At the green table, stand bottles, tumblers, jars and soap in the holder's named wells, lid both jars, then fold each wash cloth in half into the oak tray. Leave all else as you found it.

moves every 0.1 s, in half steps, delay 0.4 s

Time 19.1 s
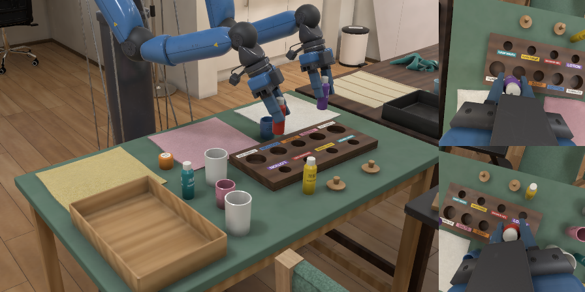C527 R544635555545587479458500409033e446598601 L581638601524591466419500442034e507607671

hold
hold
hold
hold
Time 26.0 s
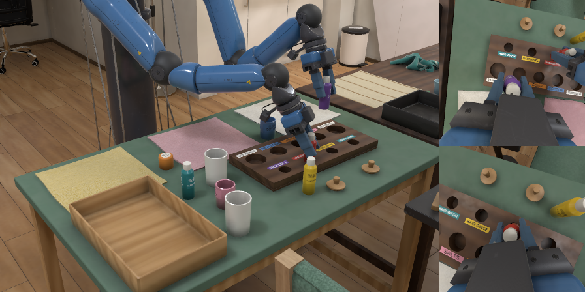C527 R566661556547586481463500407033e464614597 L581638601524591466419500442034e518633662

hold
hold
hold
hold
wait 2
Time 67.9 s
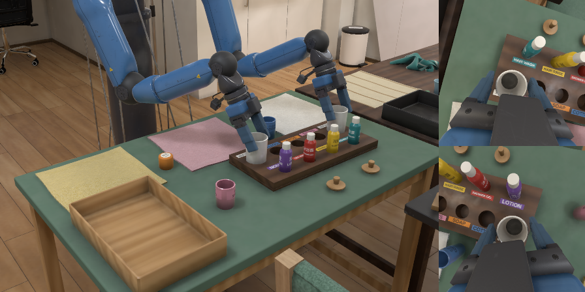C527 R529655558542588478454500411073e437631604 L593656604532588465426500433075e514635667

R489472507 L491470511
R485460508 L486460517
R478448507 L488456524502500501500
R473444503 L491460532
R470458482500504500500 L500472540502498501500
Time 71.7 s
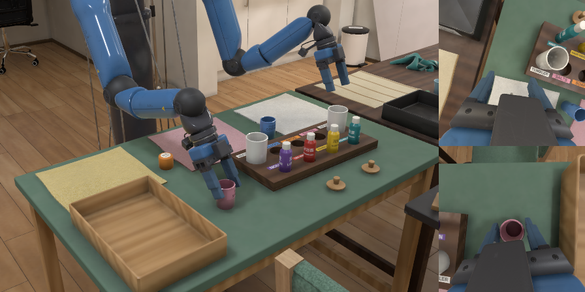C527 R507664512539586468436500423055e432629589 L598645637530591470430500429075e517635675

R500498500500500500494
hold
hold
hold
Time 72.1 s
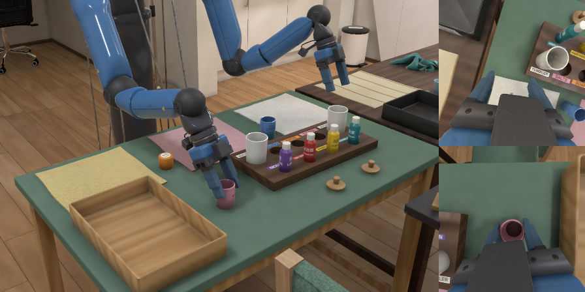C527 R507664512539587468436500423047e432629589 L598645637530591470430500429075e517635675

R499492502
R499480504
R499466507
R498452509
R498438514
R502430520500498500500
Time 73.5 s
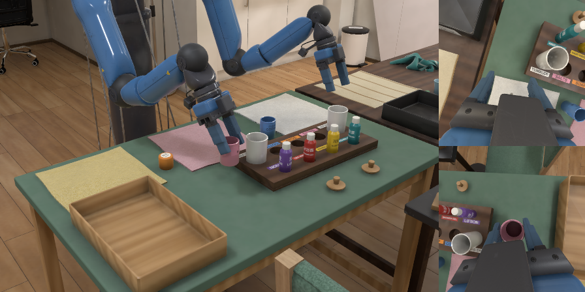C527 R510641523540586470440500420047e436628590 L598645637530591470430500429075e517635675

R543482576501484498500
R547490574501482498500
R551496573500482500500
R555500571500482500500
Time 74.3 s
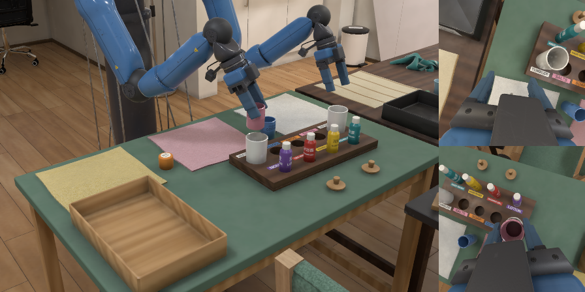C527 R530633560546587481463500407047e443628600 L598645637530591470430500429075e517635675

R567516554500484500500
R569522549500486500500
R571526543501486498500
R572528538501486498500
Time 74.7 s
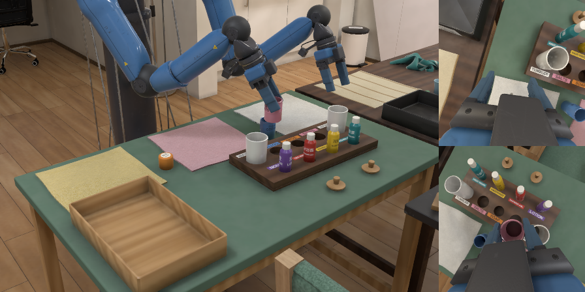C527 R543635574549587489477500403047e449626603 L598645637530591470430500429075e517635675

R568528537501488498500
R561526534500490500500
R549522526498492499500
R535520517500494497500
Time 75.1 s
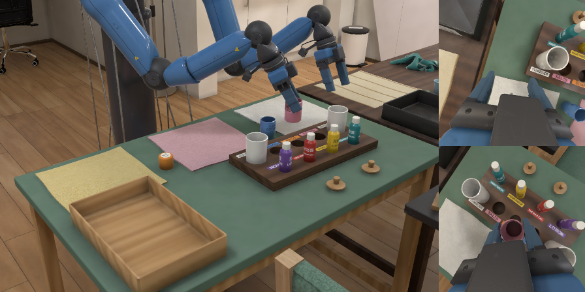C527 R559640585549587494489500401047e458621606 L598645637530591470430500429075e517635675

R523518510
R515518505500498500500
R511518502
R511522502
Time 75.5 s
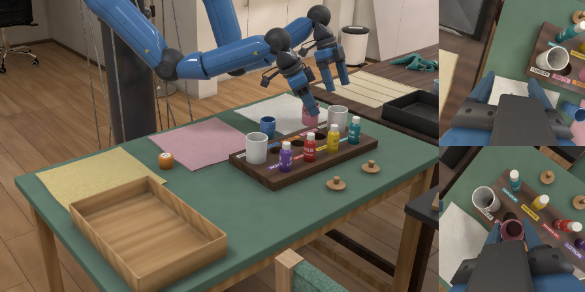C527 R572646592550587498496500400047e466615607 L598645637530591470430500429075e517635675

R510522501
R509522502
R507520501
R506514500
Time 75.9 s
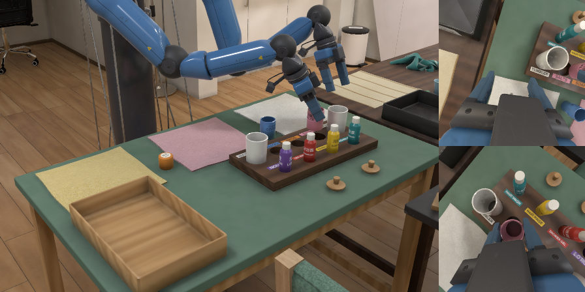C527 R575651593550587499497500400047e468613608 L598645637530591470430500429075e517635675

R503508500
hold
hold
hold
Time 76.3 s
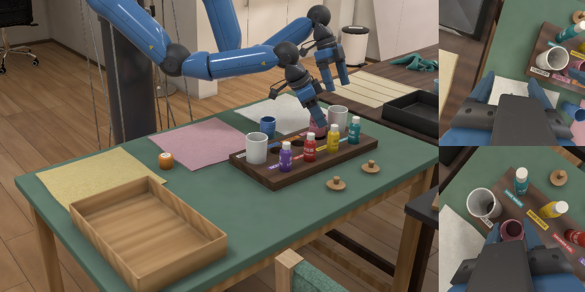C527 R577656593550587499497500400047e470612608 L598645637530591470430500429075e517635675

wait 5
R500500503
R502504504
R500506503
R499508502
R499510502
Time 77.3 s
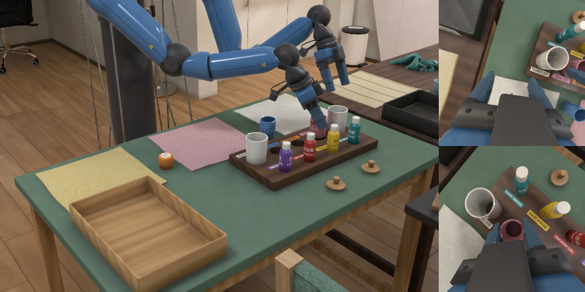C527 R578656593550587499497500400047e470611608 L598645637530591470430500429075e517635675

R500510500
R500512500
R500512500
R500512500
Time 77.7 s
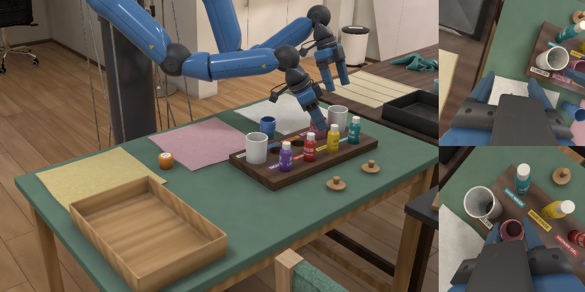C527 R578658594550587499497500400047e470611608 L598645637530591470430500429075e517635675

R497512500
hold
R500500500
hold
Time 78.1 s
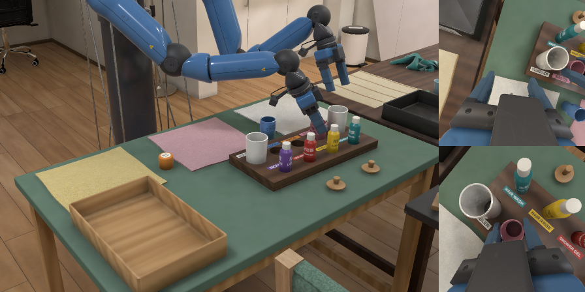C527 R578661594550587499497500400047e470611608 L598645637530591470430500429075e517635675

hold
R500500500500500500513
hold
hold
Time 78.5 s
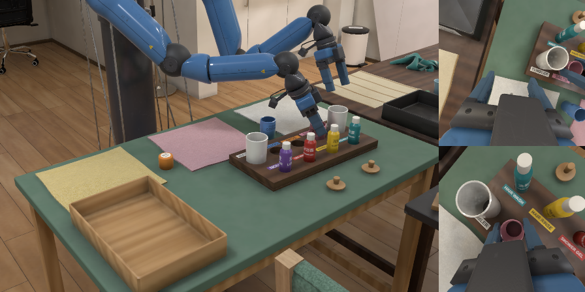C527 R578662594550587499497500400047e470612608 L598645637530591470430500429075e517635675

hold
hold
hold
hold
hold
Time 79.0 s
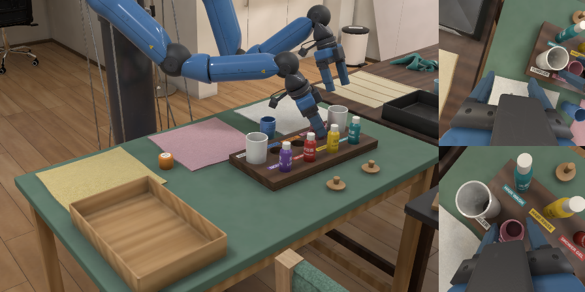C527 R578662594550587499497500400060e470612608 L598645637530591470430500429075e517635675

R497492500
R492482501
R484470500
R479460500
R470452498500502500500
R460448497
R446456493500506500500
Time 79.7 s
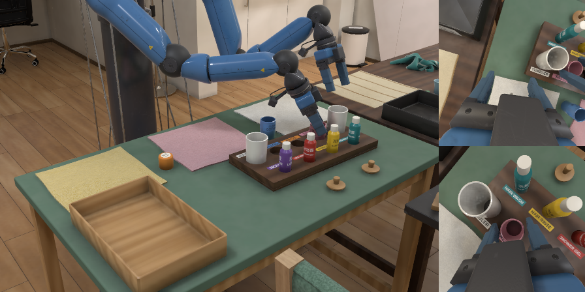C527 R577661594550587499497500400060e469612608 L598645637530591470430500429075e517635675

R434468485500510503500
R423482479500512503500
R416492478500514503500
R413496478502516504500
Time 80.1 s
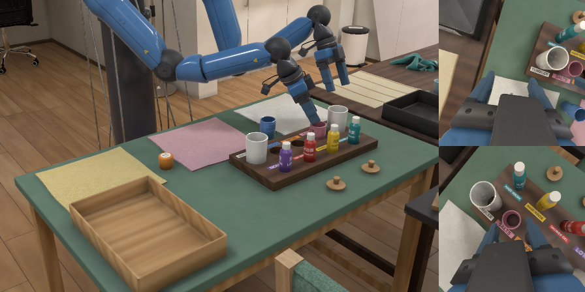C527 R570650593550586498497500400060e464617609 L598645637530591470430500429075e517635675

R415494477502516504500
R416494478500514503500 L491500498
R415496477500514503500 L484500494502504501500
R415496477502516504500 L471502488502508501500
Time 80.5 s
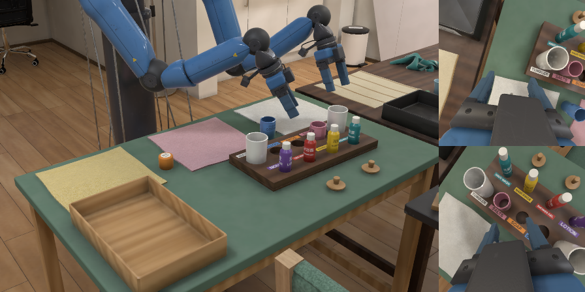C527 R554645590549587494488500401060e453625609 L598645637530591470430500429075e517635675

R416496475502516504500 L457502482500510500500
R417496471499516504500 L444502476500514500500
R417498468500516503500 L434502473502518501500
R419502462502518504500 L427502469502520501500
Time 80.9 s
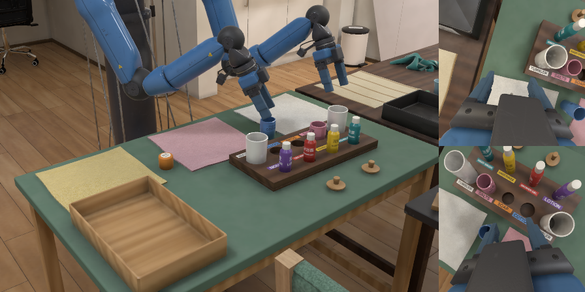C527 R535644585546588489476500403060e440631610 L597645636529591470429500430075e516635675

R423504458502518504500 L421504466502520501500
R423504455502518504500 L418506467502520501500
R423504455503518503500 L419504468502520501500
R423506458502518501500 L421504466502522501500
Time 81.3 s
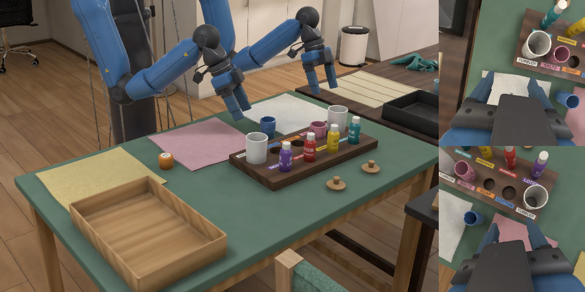C527 R516643579543589484465500406060e429635611 L585646631526591468422500438075e508637676

R424506456500520503500 L421504466502522501500
R423504455502520504500 L421504466502520501500
R423504455502518504500 L421504466500520503500
R424506456502518504500 L427508469500520503500
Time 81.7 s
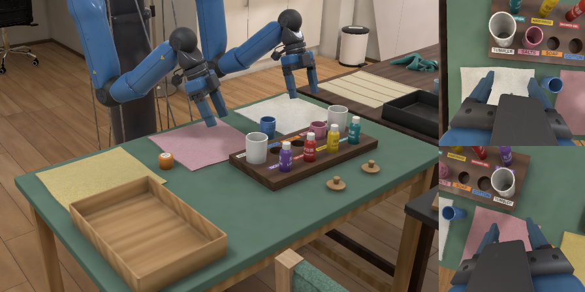C527 R499644569539590481452501412060e419637612 L567647624520592466413501450075e499638679

R424504456500518503500 L437512469502518501500
R423504455500520503500 L458526472502510501500
R423504455502520504500 L480540477500504503500
R424504456502518504500 L494544482
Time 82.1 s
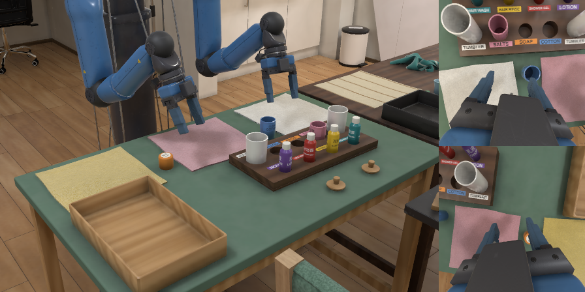C527 R481645560534591477440502420060e412638615 L549648617514592464406501465075e493638683

R424504456500518503500 L502540483
R423504455500520503500 L503536484
R423504455502520504500 L503532487
R423504455502518504500 L502526491
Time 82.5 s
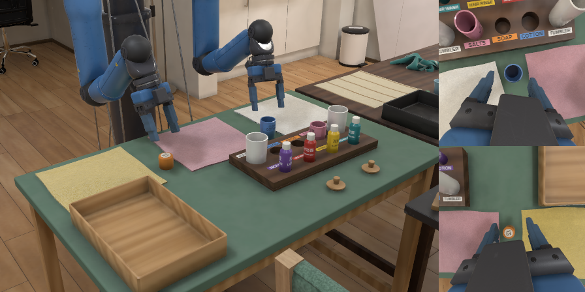C527 R466646551529592473431501428060e408638617 L539652611511593464404501473075e490638686

R423506455503518503500 L501518493
R426506458503518503500 L501508496
R432504460500516503500
R443502465500514503500
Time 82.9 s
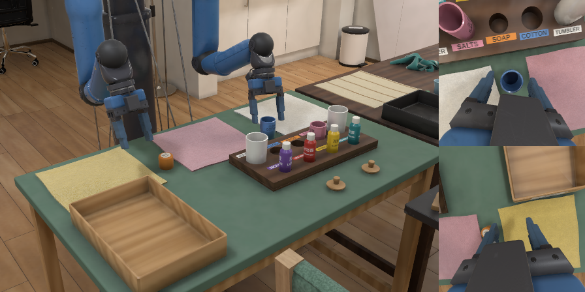C527 R447647540523593471420501440060e407638617 L540662607510593464404500473075e490638687

R455500472500512503500
R469500481500508503500
R481500489500506503500
R491500495
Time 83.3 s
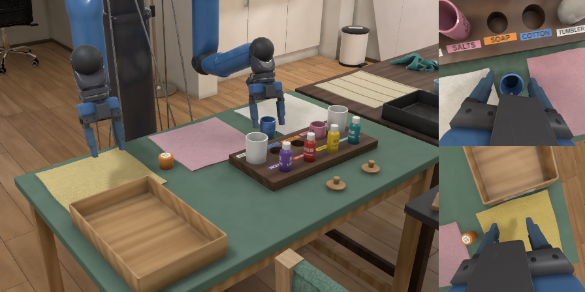C527 R432648532519594470414501450060e407638613 L540665606510593464404500473075e490638688

hold
hold
R500500500 L500500500500500500494
hold
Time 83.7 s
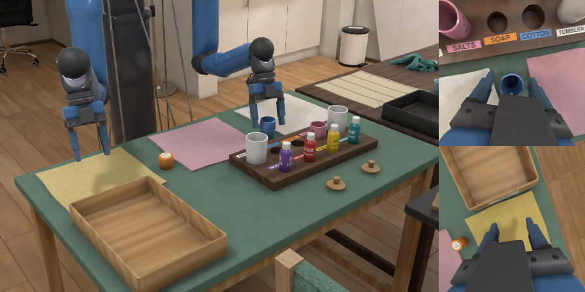C527 R423648527515594469410500457060e407638610 L540665606510593464404500473075e490638688

hold
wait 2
L500500500500500500494
hold
L500500500500500500494
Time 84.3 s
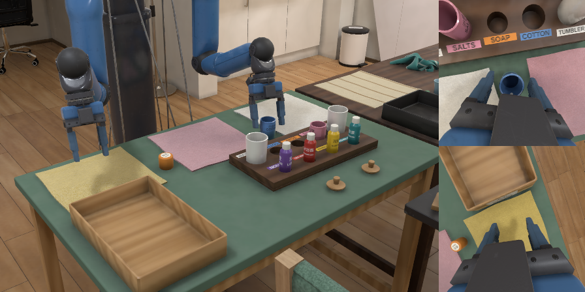C527 R423648526514594469410500457060e407638610 L540665606510593464404500473070e490638688

hold
L499498502500500500494
hold
L500500500500500500494
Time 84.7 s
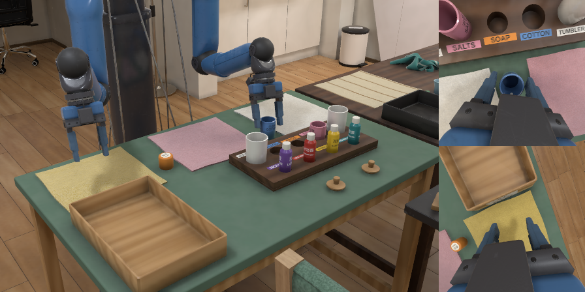C527 R423648526514594469410500457060e407638610 L540665606510593464404500473057e490638688

hold
L500500500500500500494
R500500500
hold
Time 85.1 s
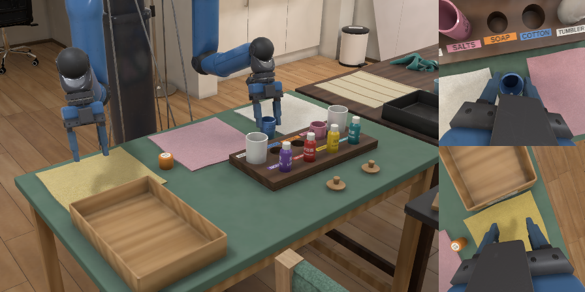C527 R423648526514594469410500457060e407638610 L540664606510593464404500473047e490638688

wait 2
L501494498
L501484498
L500468497
L500458494
L502454486500504500500
L504454474500510500500
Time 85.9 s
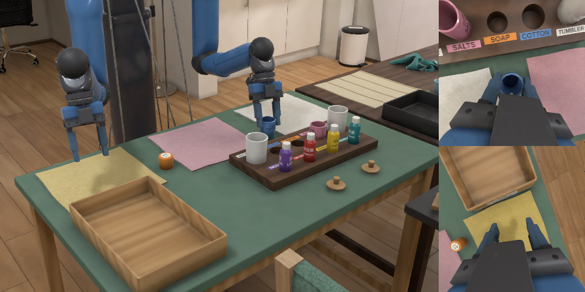C527 R423648526514594469410500457060e407638610 L540664606510593464404500473047e490638687

L506468456500516500500
L507486440500522500500
L506496431500526500500
L506498429500528500500
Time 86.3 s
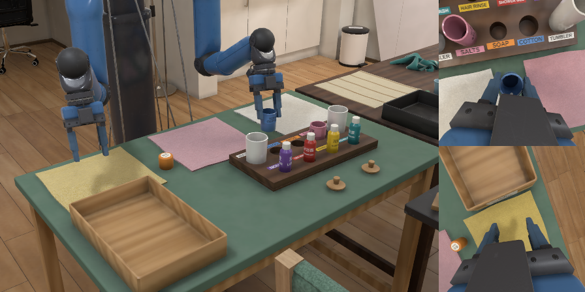C527 R423648526514594469410500457060e407638610 L540656604510593464403500474047e493638683

L506498429500528500500
L507498430500528500500
L506498437500526500500
L504498446497522500500
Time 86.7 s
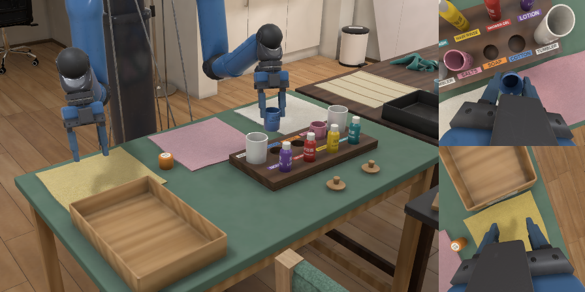C527 R423648526514594469410500457060e407638610 L541652594505593463401500487047e501637671

L504502461497516500500
L502504476500510500500
L500510484
L501514490
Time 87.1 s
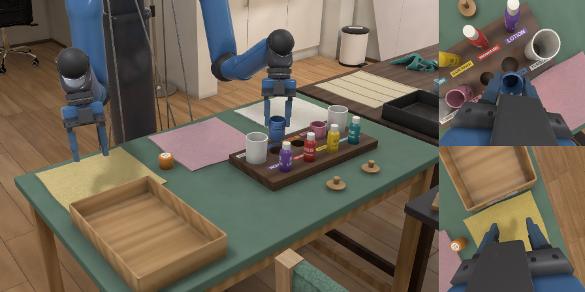C527 R423648526514594469410500457060e407638610 L543652577496593464401500511047e508634658

L500514494
L498512496
L498508499
hold
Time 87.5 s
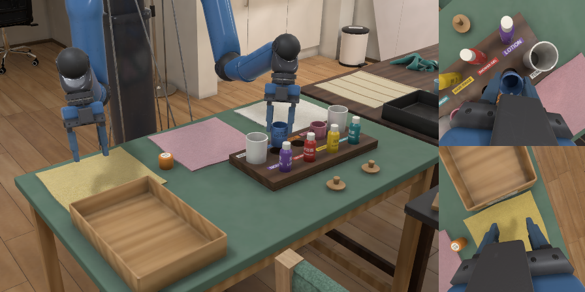C527 R423648526514594469410500457060e407638610 L543653570492593464402500520047e511632654

hold
hold
L500502500
L500506500
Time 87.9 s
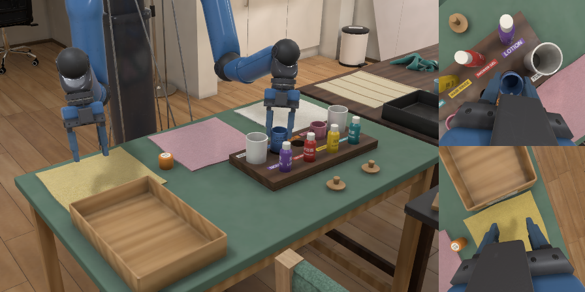C527 R423648526514594469410500457060e407638610 L543656569492593464402500520047e510632654

L500508500
L499508502
L499510502
L500510500
L500512500
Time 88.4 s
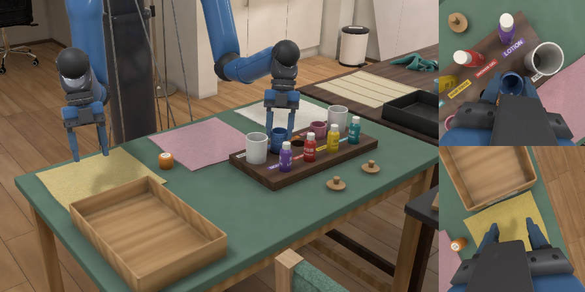C527 R423648526514594469410500457060e407638610 L543657569493593464402500520047e510632654

L500514500
L499514502
L500510503
L500504500
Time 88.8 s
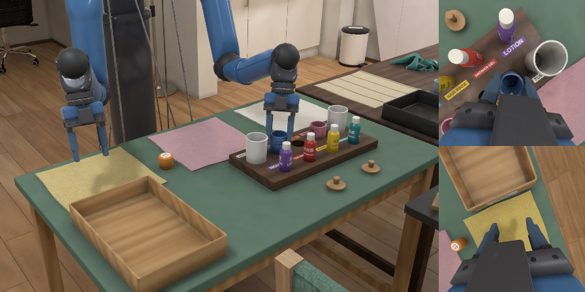C527 R423648526514594469410500457060e407638610 L543659569492593464402500520047e510632655

hold
hold
L500502500499502502515
hold
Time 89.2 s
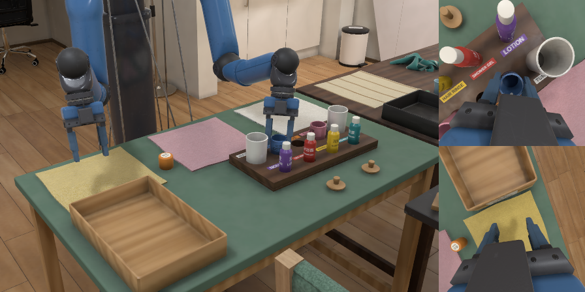C527 R423648526514594469410500457060e407638610 L543662569492593464402500520047e509633656

hold
hold
hold
hold
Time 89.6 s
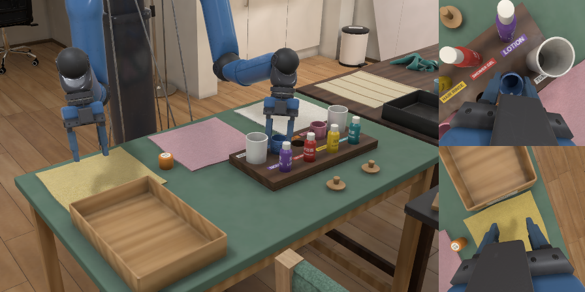C527 R423648526514594469410500457060e407638610 L543662569492593464402500520047e509633656

L500498500
hold
hold
hold
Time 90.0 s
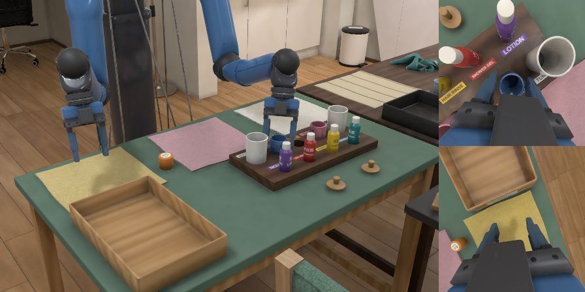C527 R423648526514594469410500457060e407638610 L543663569492593464402499520062e509633656

L500492503
L502484507
L502472513
L501462517
L496452520
L487452521503498500500
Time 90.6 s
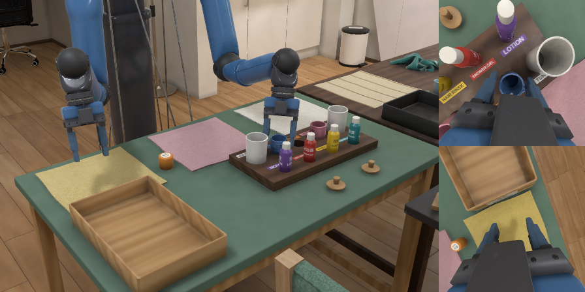C527 R423648526514594469410500457060e407638610 L543662569492593464402499520062e509633656

L464468517
L440484512504498498500
L424498509506498500500
L418504506506498500500
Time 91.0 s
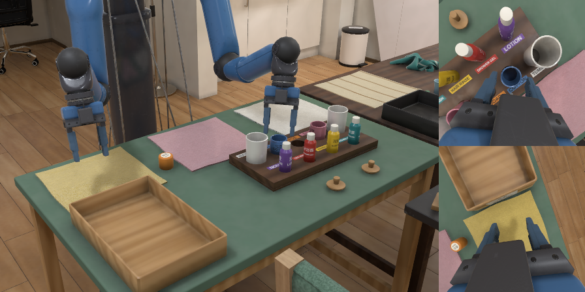C527 R423648526514594469410500457060e407638610 L543654573492593463402499520062e510633656

L417506505504498498500
L418506504506498500500
L419506496506498500500
L420506489506498500500
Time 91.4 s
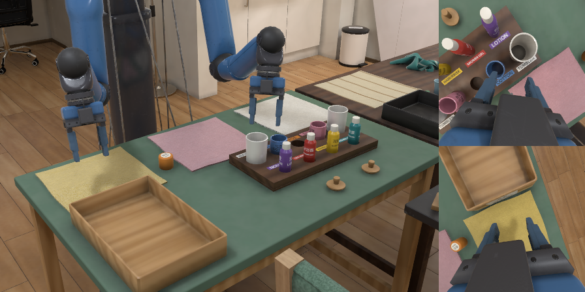C527 R423648526514594469410500457060e407638610 L531649576493594466402500518062e505634658

L421508482
L420508476503498500500
L420508476504498501500
L420508476504500501500
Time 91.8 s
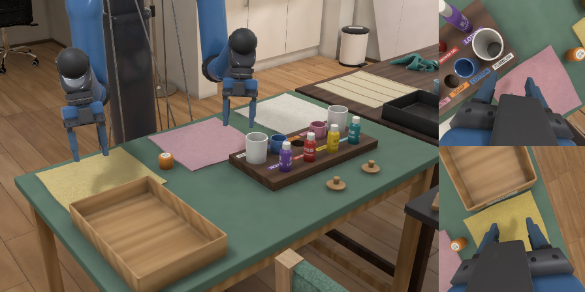C527 R423648526514594469410500457060e407638610 L513651576495595470401500517062e499635661

L421508475503500500500
L421506475503498500500
L424506478504498501500
L428508480504500501500
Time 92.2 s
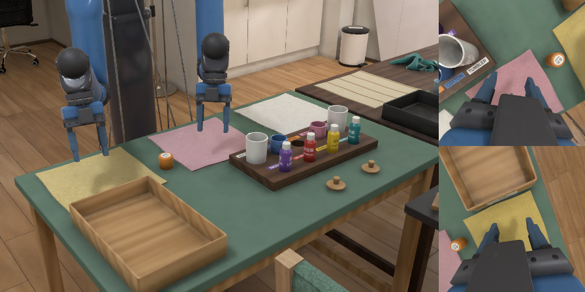C527 R423648526514594469410500457060e407638610 L495653572496596473401500515062e495635657

L441510483503500500500
L456514486
L472516489502498501500
L482520493
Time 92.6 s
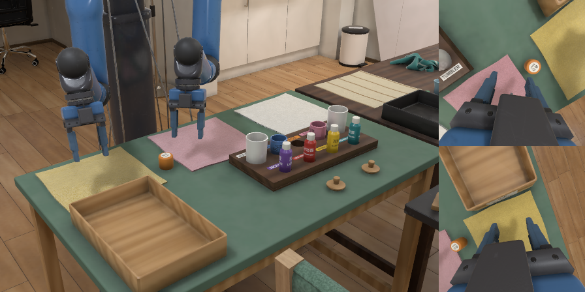C527 R423648526514594469410500457060e407638610 L478654566497597476401500514062e489633651

L490524494
L491528495
L493530496
L495530496
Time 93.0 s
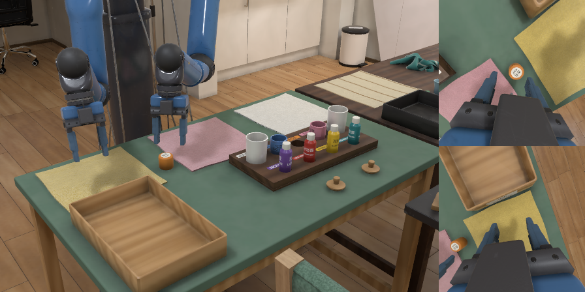C527 R423648526514594469410500457060e407638610 L467658563497597478401500513062e486631648

L497526497
L497518497
L498510499
hold
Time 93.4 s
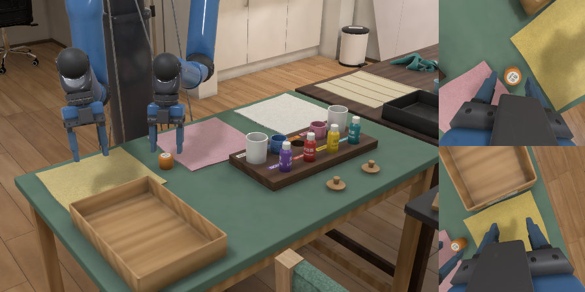C527 R423648526514594469410500457060e407638610 L465663562497598478401500513062e485631648

hold
hold
L500498500500500500494
hold
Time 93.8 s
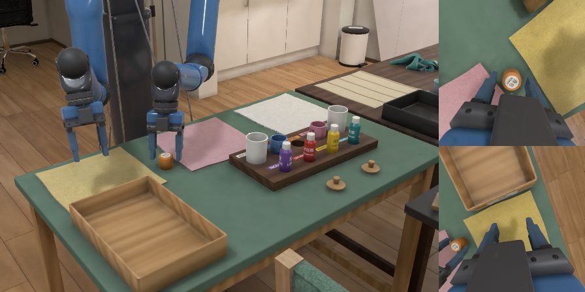C527 R423648526514594469410500457060e407638610 L464668561497598478401500513062e485631649

hold
L500500500
hold
L500500500500500500494
hold
L500500500500500500494
hold
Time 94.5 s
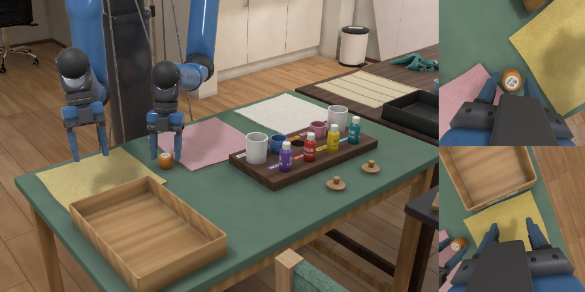C527 R423648526514594469410500457060e407638610 L464668561497597478401500513056e485631649

L500498500500500500494
hold
L500500500500500500494
hold
